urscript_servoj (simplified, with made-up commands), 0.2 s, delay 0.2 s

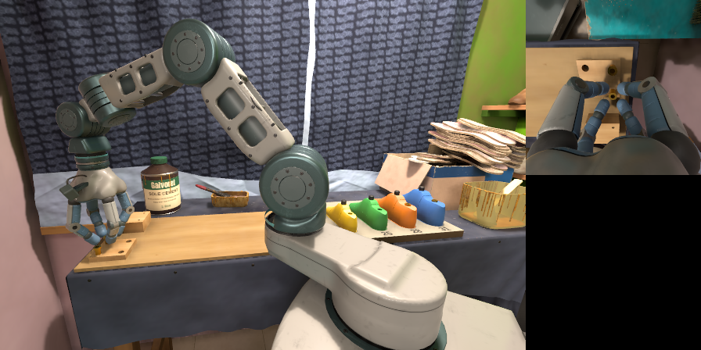R joints 14 -33 32 87 0 61 23, 635 98 45, 0 0 -100, 100 -8 0, 26, tips 0 -23 158, 23 0 158, 0 22 157, -23 0 158. Torso joints 448. Base. Camera 55 339 324, 51 -82 -25, -85 -53 1
servoj([0.2514, -0.5788, 0.5576, 1.5145, 0.0072, 1.0721, 0.3980])
rq_move(214)
set_thumb([0.000, -0.023, 0.158])
set_index([0.023, 0.000, 0.158])
set_middle([0.000, 0.022, 0.157])
set_ring([-0.023, 0.000, 0.158])
set_torso([0.448])
set_base([0.000, 0.000, 0.0000])

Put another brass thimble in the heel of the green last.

servoj([0.2535, -0.5769, 0.5639, 1.5208, -0.0019, 1.0614, 0.4061])
rq_move(213)
set_thumb([0.000, -0.023, 0.157])
set_index([0.023, 0.000, 0.157])
set_middle([0.000, 0.023, 0.158])
set_ring([-0.023, 0.000, 0.157])
set_base([0.000, 0.000, -0.0003])
